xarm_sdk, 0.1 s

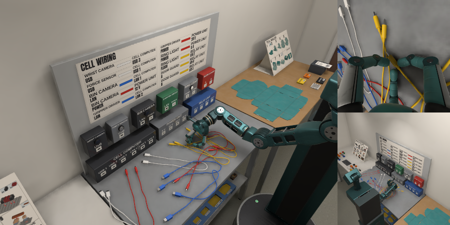R 265 -567 8, 54 -15 -83, -80 23 -56, 21, tips 0 -19 137, 16 9 136, -16 9 136. Base. Camera 1056 7 976, -58 -55 -61, -69 72 1
arm.set_servo_cartesian([265.1, -567.3, 7.9, -146.0, 0.2, -106.0])
arm.set_gripper_position(119)
arm.move_thumb(0.0, -18.8, 136.7)
arm.move_index(15.9, 9.2, 136.5)
arm.move_middle(-16.2, 9.4, 136.3)
base.move(0.0, 0.0, 0.0)

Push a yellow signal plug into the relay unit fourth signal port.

arm.set_servo_cartesian([264.5, -567.2, 2.4, -146.0, 0.2, -106.0])
arm.set_gripper_position(118)
arm.move_thumb(0.0, -18.8, 136.8)
arm.move_index(15.8, 9.1, 136.5)
arm.move_middle(-16.7, 9.1, 136.4)
